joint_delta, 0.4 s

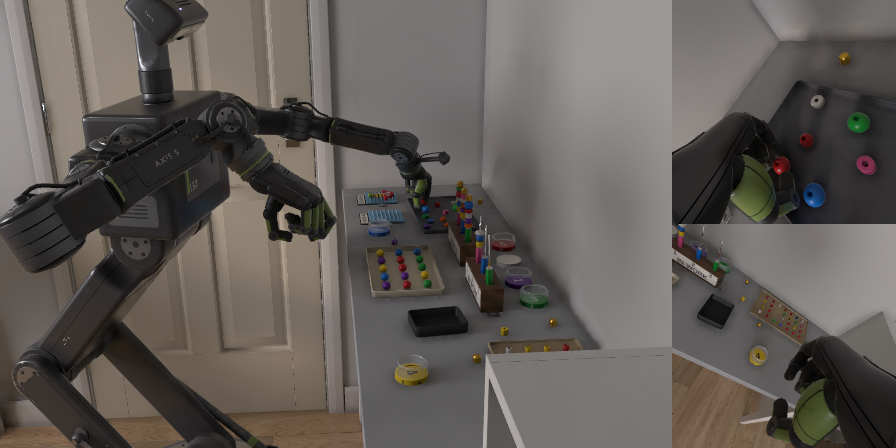R joints 82 80 -58 132 81 -81 43, 390 -285 239, 0 1 -100, 99 16 0, 13, tips 17 27 106, 18 67 107, 7 44 74, -10 40 66, -21 39 60. L joints 47 71 -57 77 42 -77 91, 454 620 2, 0 0 -100, -17 -99 0, 8, tips 17 -31 106, 18 -62 108, 6 -44 72, -10 -41 64, -21 -39 58. Torso joints 374. Base. Camera 729 -1329 660, -24 91 -34, 97 25 -4

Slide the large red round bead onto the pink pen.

R500500500500500500500501t500499500i500500500m500500500r500501500l500500500 L504504503505502493497498t500498500i500501500m500500498r500500499l500500500 B500500500
